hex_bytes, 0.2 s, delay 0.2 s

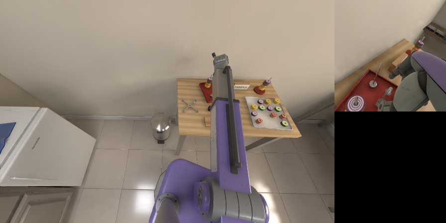R 389 622 696, -8 95 29, 96 0 26, 23, tips 15 19 122, 15 80 123, 7 34 81, -8 31 72, -18 31 63. Base. Camera 810, 0 85 52, 100 0 0

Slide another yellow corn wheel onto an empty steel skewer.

64A98D7D681E8487C7AD180080080080080080080080B81F8008008007FE7F17F7800800800
